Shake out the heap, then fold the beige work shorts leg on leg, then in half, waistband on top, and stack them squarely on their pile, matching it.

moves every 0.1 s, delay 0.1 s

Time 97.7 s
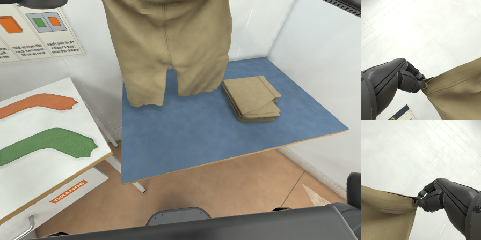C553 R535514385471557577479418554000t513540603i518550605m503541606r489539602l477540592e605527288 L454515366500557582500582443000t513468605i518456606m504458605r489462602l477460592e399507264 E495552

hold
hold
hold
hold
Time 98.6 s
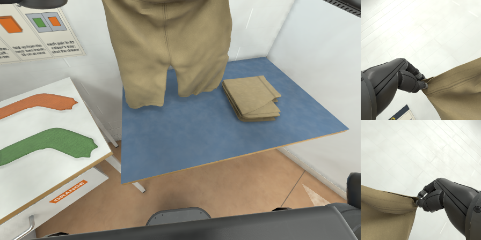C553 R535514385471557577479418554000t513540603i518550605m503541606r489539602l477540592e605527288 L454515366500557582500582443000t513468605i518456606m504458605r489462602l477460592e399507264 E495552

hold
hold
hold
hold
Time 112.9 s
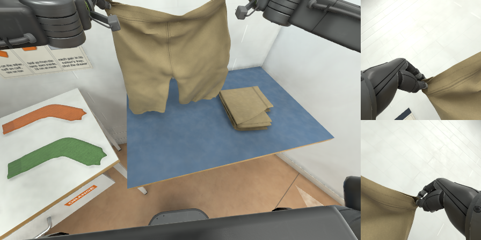C553 R539529386471557577480418553000t513541603i518550606m503541606r489539602l477540592e610535288 L455529366500557582500582443000t513467605i518455606m504458605r489462602l477460592e395516269 E495552

hold
hold
hold
hold
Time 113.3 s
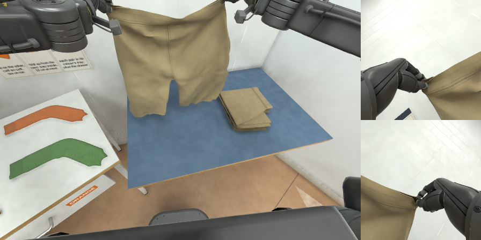C553 R539530386471557577480418553000t513541603i518550606m503541606r489539602l477540592e610536288 L455530366500557582500582443000t513467605i518455606m504458605r489462602l477460592e395517269 E495552

R499498499 L499499499
R499498503 L498499503501500500500
R497499508501500500500 L497499508502500500500
R495500518503501501500 L494500518503499500500
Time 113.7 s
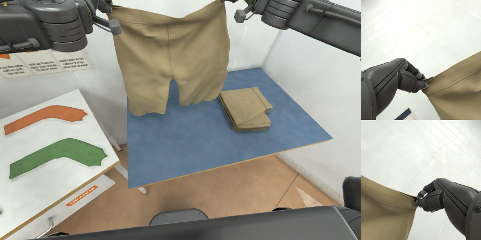C553 R538530386471557577480418553000t513541603i518550606m503541606r489539602l477540592e609536288 L454530367500557582500582443000t513467605i518455606m504458605r489462602l477460592e395517269 E495552

R493500528504501501500 L492500528504499500500
R492501536505502502500 L490501536505499500500e511508519
R490501541506502502500 L489501540506499500500e513509521
R490500542506503502500 L488501541507498500500e515511523
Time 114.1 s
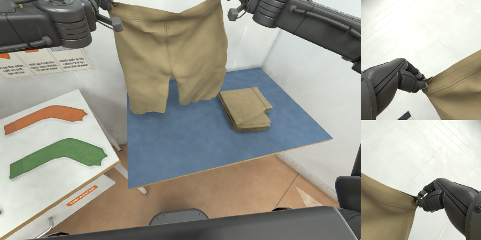C553 R536530395471554579481416551000t513541603i518550606m503541606r489539602l477540592e604538294 L452530376499554584501584446000t513467605i518455606m504458605r489462602l477460592e397520274 E495552

R490500542506503502500 L488501541507498500500
R490500541506503502500 L488500541507498501500
R490501541506502502500 L488500541507499501500
R490501540506502502500 L488501539506499500500e521517525
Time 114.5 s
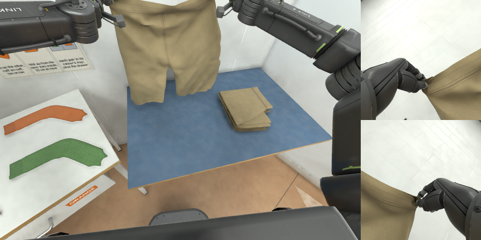C553 R533530411472548583484412546000t513541603i518550606m503541606r489539602l477540592e592543303 L448531391498548588502588452000t513467605i518455606m504458605r489462602l477460592e403524281 E495552

R491501537506502502500 L489501536506498500500
R493501527505503502500 L492500527
R496501517 L495499517504499500500
R499500507 L498498507
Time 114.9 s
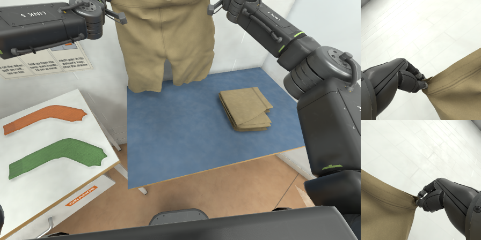C553 R530530423472543586487410541000t513541603i518550606m503541606r489539602l477540592e576548310 L445531403496543590502590457000t513467605i518455606m504458605r489462602l477460592e409529288 E495552

hold
hold
hold
R500498498
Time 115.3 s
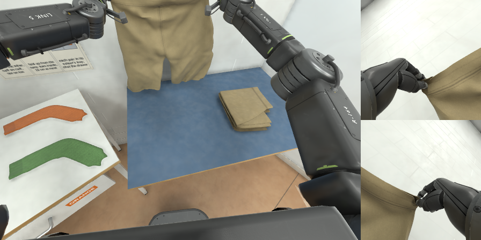C553 R530531427473541587488409539000t513541603i518550606m503541606r489539602l477540592e572550312 L444531407496541591502591460000t513467605i518455606m504458605r489462602l477460592e411530290 E495552

hold
hold
hold
hold
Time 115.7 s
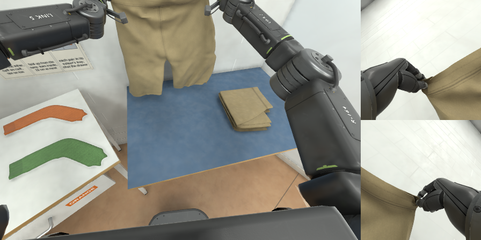C553 R529531427473541587488409539000t513541603i518550606m503541606r489539602l477540592e571550312 L444531407496541591502591460000t513467605i518455606m504458605r489462602l477460592e411530290 E495552

R502498496 L500498498
R502497495 L501497498
hold
hold
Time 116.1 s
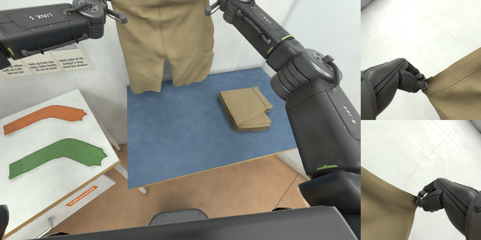C553 R530531427473541587488409539000t513541603i518550606m503541606r489539602l477540592e572550312 L444531407496540591502591460000t513467605i518455606m504458605r489462602l477460592e411530290 E495552

hold
hold
hold
R501500496 L500501497
